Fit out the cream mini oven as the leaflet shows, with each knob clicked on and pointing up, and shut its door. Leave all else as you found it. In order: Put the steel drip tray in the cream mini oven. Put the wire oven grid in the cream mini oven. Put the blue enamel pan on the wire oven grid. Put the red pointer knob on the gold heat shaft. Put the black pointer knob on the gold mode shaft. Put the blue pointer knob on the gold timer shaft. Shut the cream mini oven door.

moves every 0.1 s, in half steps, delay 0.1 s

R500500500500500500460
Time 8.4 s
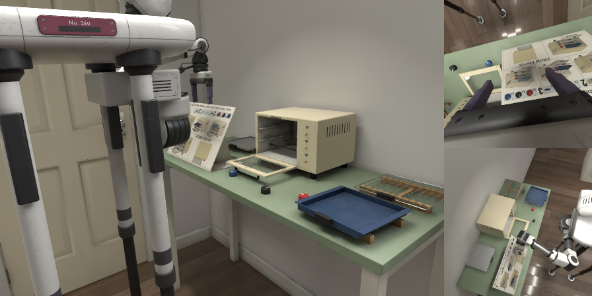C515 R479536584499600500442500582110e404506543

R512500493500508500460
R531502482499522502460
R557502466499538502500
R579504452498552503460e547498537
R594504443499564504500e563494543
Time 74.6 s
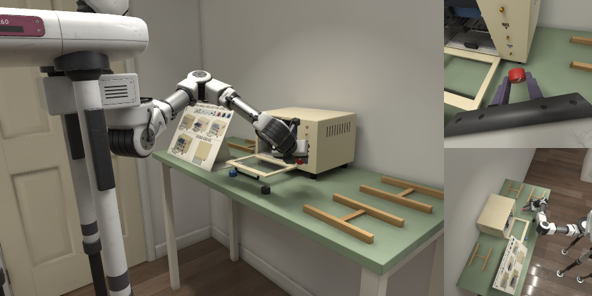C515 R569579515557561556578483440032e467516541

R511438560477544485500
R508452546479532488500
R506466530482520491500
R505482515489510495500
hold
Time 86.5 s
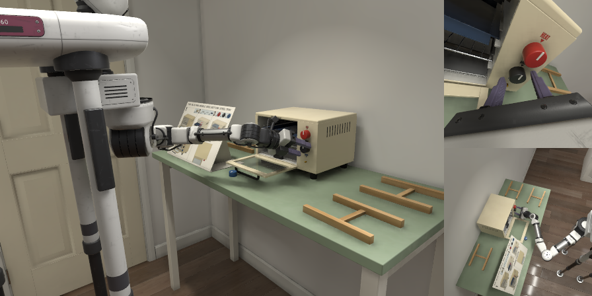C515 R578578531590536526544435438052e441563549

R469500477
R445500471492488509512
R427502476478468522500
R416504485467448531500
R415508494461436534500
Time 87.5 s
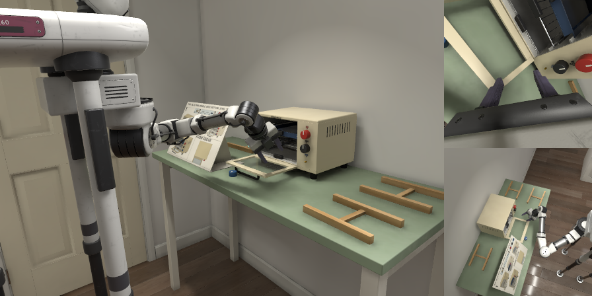C515 R543581527537579548578445530064e449553550

R438512510460420500500
R441514514461420494500
R443516517463420487500
R444518520466420480500
R443518525469422475500e411458504
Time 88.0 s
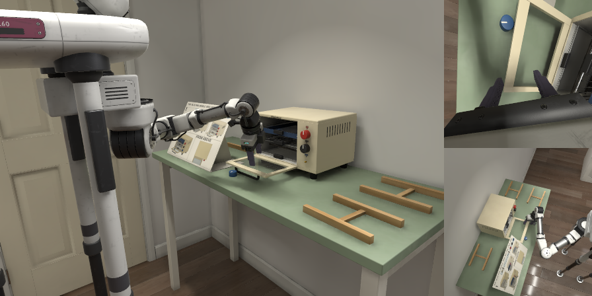C515 R528585531514593535529463588064e443558550

R443522532472424470500e377392505
R436522539474424464500e371454489
R435524544475430457500
R435524551480438453500
R442520548487452458500
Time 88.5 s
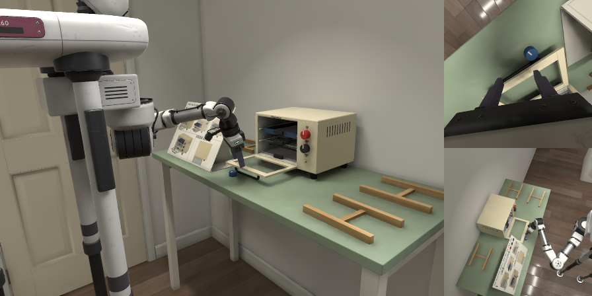C515 R512591541527593525460488591064e409556546

R453514538493466467500
R471510526497480479500
R487506513499492490500
hold
hold
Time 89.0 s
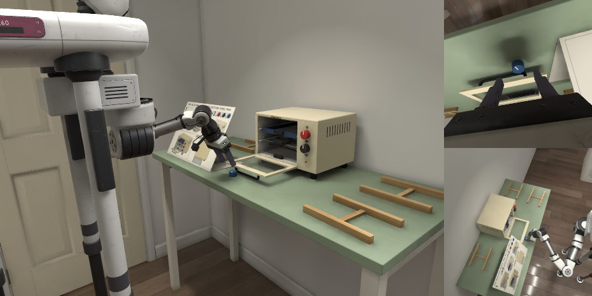C515 R505593547539588527444500583064e395567537

R507518504499500502490e506502502
R514536512e509508501
R519546515
R519544515
R516538513
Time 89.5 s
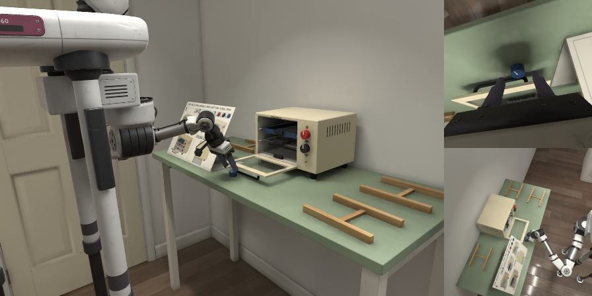C515 R509602550538589526444500583054e398570538

R512530510
R508518506
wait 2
R500500500500500500460
R500500500500500500460
R500500500500500500460
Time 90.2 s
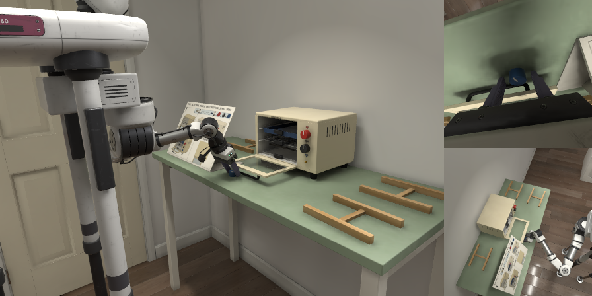C515 R510606551538589526444500583054e399572538

hold
R500500500500500500460
R500500500500500500463
hold
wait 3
R481488497
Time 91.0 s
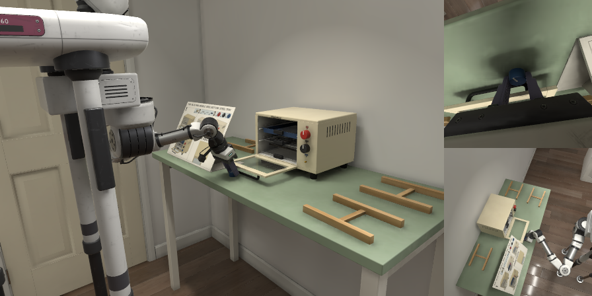C515 R510606551538589526444500583032e399572538

R464474496500504500500
R471456493494520506500
R491448489487538513500
R502456487481556521500
R504468483478566526500e545440537
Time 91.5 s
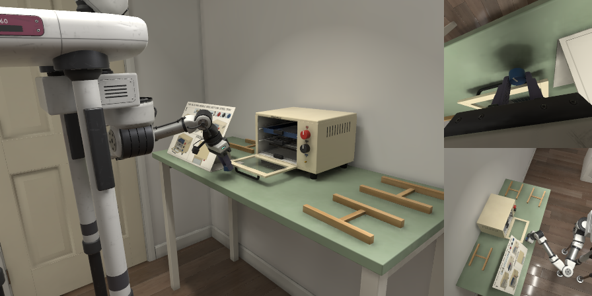C515 R505597549537592514460502592032e397564539

R505476482480572530500
R506478480484572532500
R508480481490572534500
R511480483494572534500e589422532
R514482483499572538500e594384524
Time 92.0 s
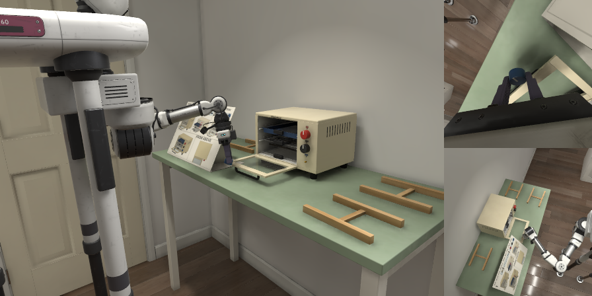C515 R507591544507599485522513597032e417549548

R517480485505570537500e600370511
R522482488510570535500e602376498
R527486489514570533500e609402488
R533486490518570531500e605430483
R538488489521572530500e600460482
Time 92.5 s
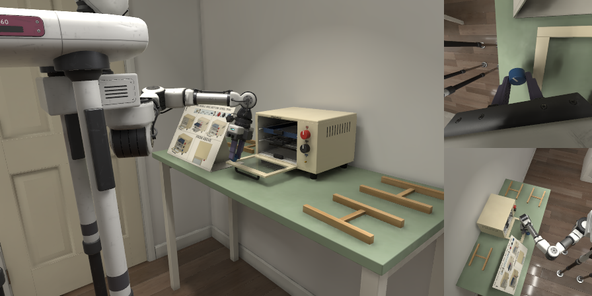C515 R512586541468595501570523567032e444521548

R543488490526572527500e593470480
R550490490528572523500e586472475
R557494490529572517500e575474473
R567498489532572514500e569478471
R573500488532572509500e559478472
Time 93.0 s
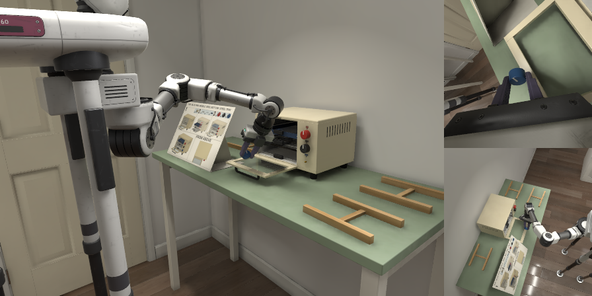C515 R525584538465581547594530518032e465514541

R578502487533574505500e548490479
R584506486532574499500e540500483
R590512483529574495500
R594516481527576492500e518508495
R597518480524576489500e504526508
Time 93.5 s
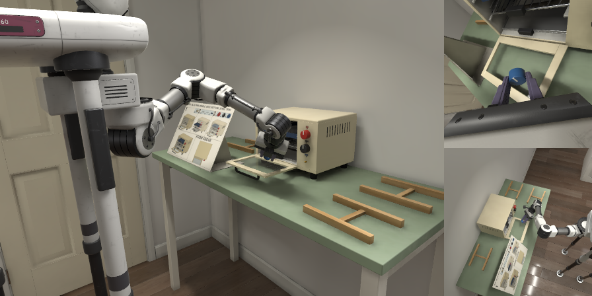C515 R547585534507562578588534465032e476513536

R597522480520574487500e495534516
R593526480517570485500e485548523
R574522482513558487500e480542523
R553516489507540490500
R527508496502522494500
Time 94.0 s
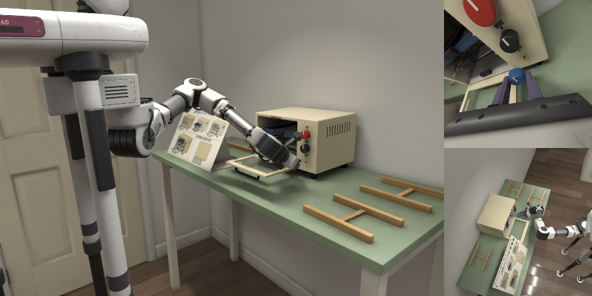C515 R570591528558546568558535427032e474522540

hold
R500502500
hold
R503500502
R511502509
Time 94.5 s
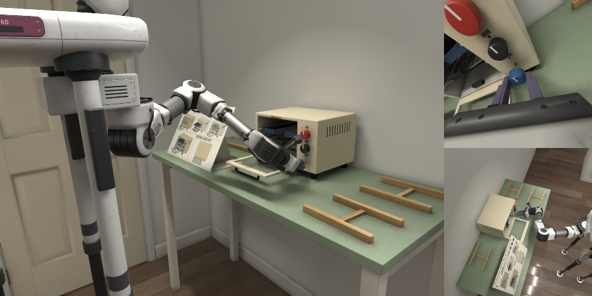C515 R572591528563545564554534423032e473523541

R518502517503500499500
R519502518
R516502513
R512500510
R511500509
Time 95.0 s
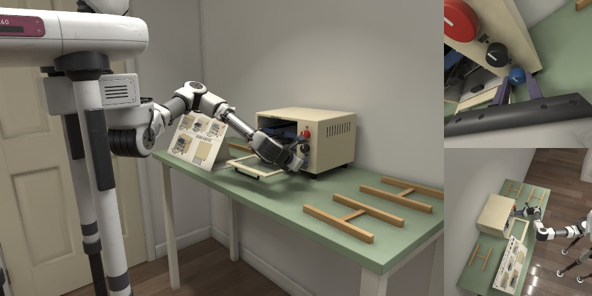C515 R576592531563544565554535424032e474524540

R512500510
R513502509
R512500508
R514500512
R514500512
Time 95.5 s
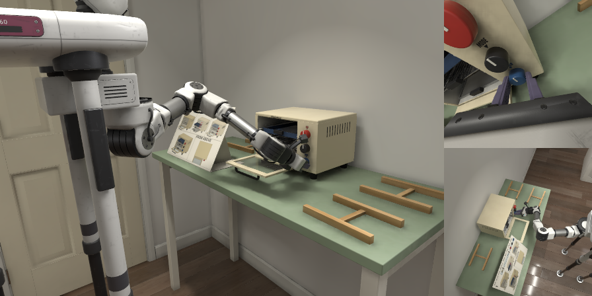C515 R578592532562544565554535424032e475524540

R512502510
R507502507
R502502504
R500502500
R497502498
hold
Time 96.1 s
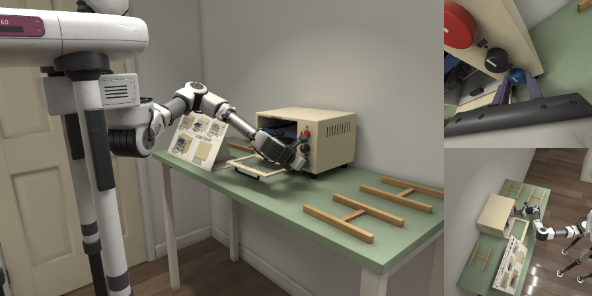C515 R578592532563543565554535424032e475524540

hold
R497502498499498502520
hold
hold
R495502497500500500500
hold
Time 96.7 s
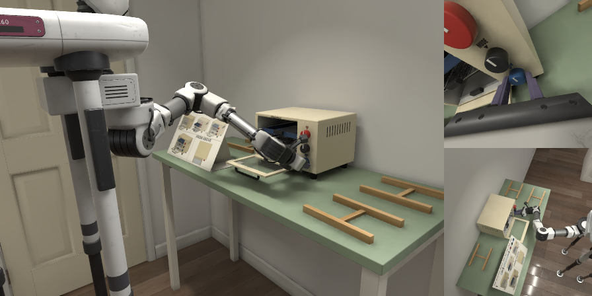C515 R577592532562544565555535424048e475524540

hold
R497500498
R478500486
R455498470497494501462
R422494458490472501500
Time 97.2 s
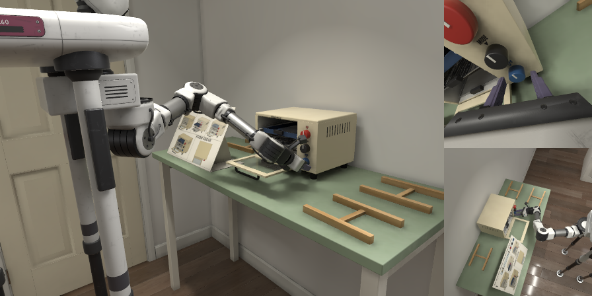C515 R574592530562544565555535424052e473524541

R395492452478448500500e512506496
R379492444466434497500e510520499
R369494440458428494500e503500499
R365506447454428489500e488480499
R374516458458432484500e474466502
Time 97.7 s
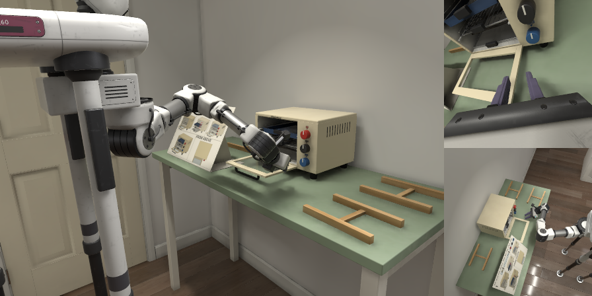C515 R545590517529562573586516452019e473523541

R406536476468446486500e476492508
R444548494481462490500e487502506
R481554504491480496500e507500497
R503546509e516502494
R508528506e515506495
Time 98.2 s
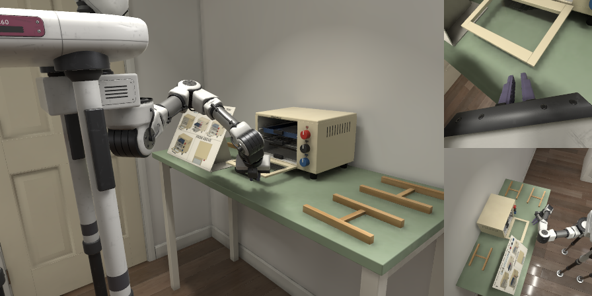C515 R528601514511574566599500483014e471522541

hold
hold
hold
R517500514
R533498526
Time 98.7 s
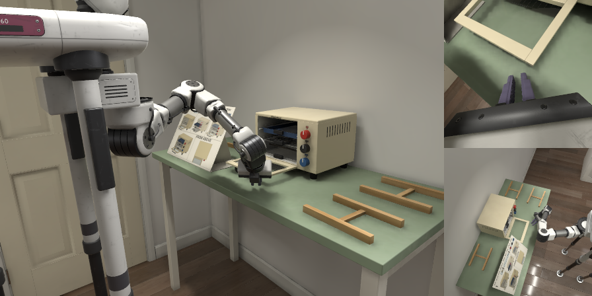C515 R530603515511574566599501483014e472523541

R538486530
R534466525
R531432523
R531408525e477446492
R528400523e476444489
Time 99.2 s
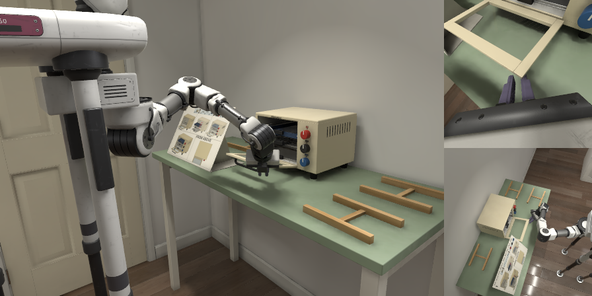C515 R538591520511575566599501483014e469516540

R532400528e479450488
R540404534e487458487
R550410537501500498500e497484493
R560422544e509510501
R565434547
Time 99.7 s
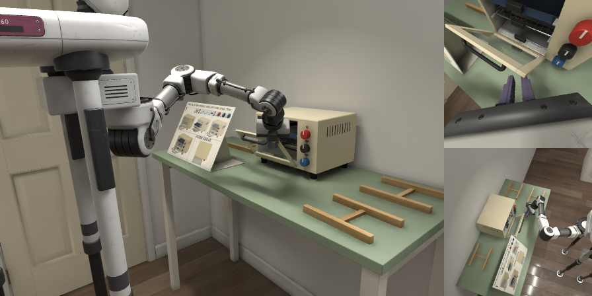C515 R549567529511575566599500483014e467510538

R563452546
R555466541
R544480531
R534488525
R528492519
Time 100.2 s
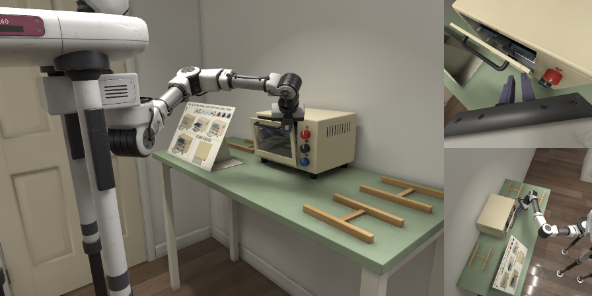C515 R563559538511574566599501483014e474511536

R524494518
R516498513
hold
hold
hold
R481498485e488488499
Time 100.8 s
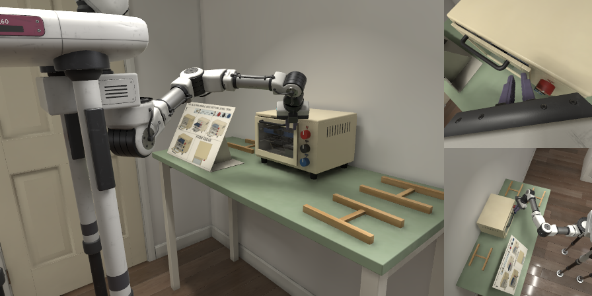C515 R566559541511574566599500483014e475511536

R460494469500500500540e474480502
R439488455500500500540e462478506
R427484447500498500540e457478507
R423480442500500500540e456476505
R425478443499500502537e460476502
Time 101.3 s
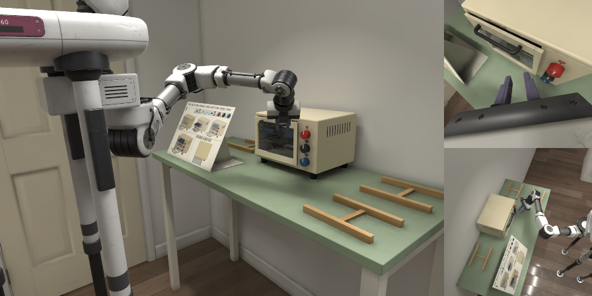C515 R553556531511574566599500483040e466506537

R437480454e468480501
R456486469
R477494485
hold
hold
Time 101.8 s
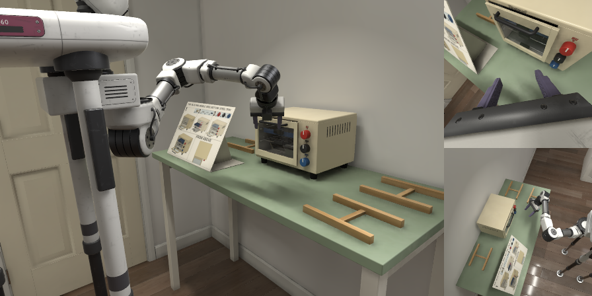C515 R541552523511574566599500483070e461503537

hold
hold
hold
hold
hold
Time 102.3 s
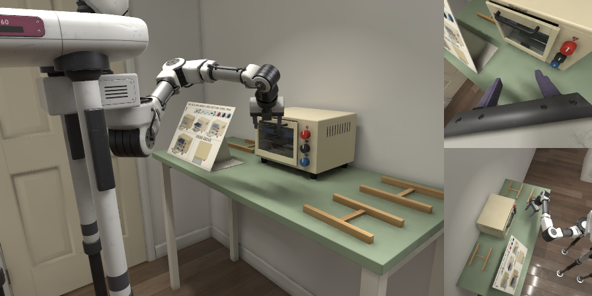C515 R541552523511574566599500483070e461503537

hold
hold
hold
hold
hold
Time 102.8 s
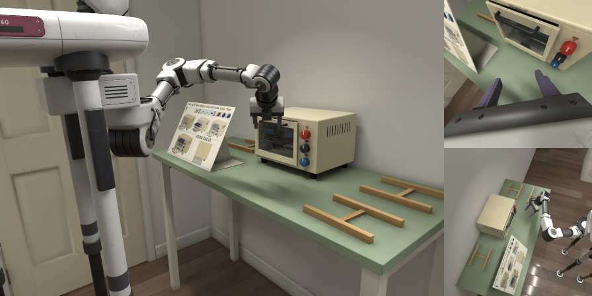C515 R541552523511574566599500483070e461503537

done
